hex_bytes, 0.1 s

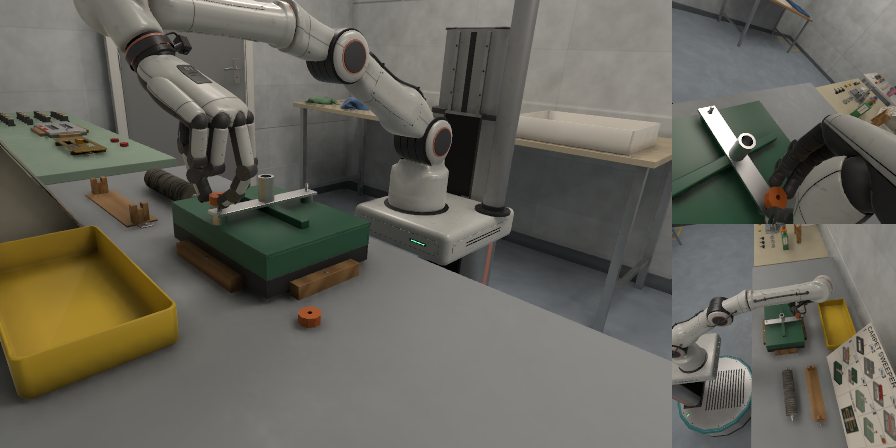R -166 201 648, 1 100 0, 93 -1 -37, 20, tips 20 42 177, 34 84 178, 9 82 178, -15 61 79, -31 60 72. Camera 1145, 1 35 93, 100 -4 0

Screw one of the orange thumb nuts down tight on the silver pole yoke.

8017FF800800800800F74800800800800800800800800800800800800800800800
